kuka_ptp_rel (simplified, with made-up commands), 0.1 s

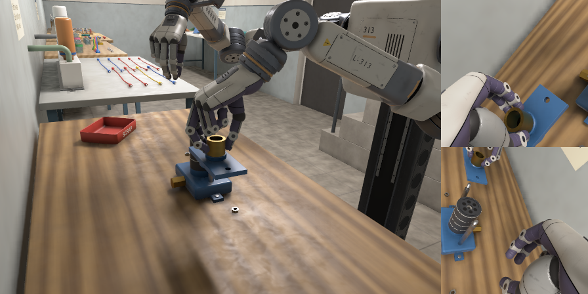R joints 75 37 -45 78 76 -84 -10, 661 -212 995, 0 1 -100, 74 67 1, 25, tips 15 27 124, 23 67 125, 6 67 126, -10 40 66, -22 39 60. L joints 72 16 -45 63 51 -77 4, 735 100 927, -1 0 -100, -89 46 0, 24, tips 15 -27 124, 24 -66 125, 6 -66 125, -10 -43 56, -22 -41 51. Torso joints 592. Base. Camera 1021 542 1136, -51 -77 -38, -84 55 3

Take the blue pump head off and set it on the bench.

R: PTP_REL {A1 0.04, A2 -0.05, A3 -0.01, A4 -0.13, A5 0.01, A6 -0.01, A7 -0.07}
R: GRIP(25.0)
L: PTP_REL {A1 -1.60, A2 0.38, A3 -0.06, A4 -1.46, A5 0.05, A6 2.40, A7 -1.72}
L: GRIP(9.3)
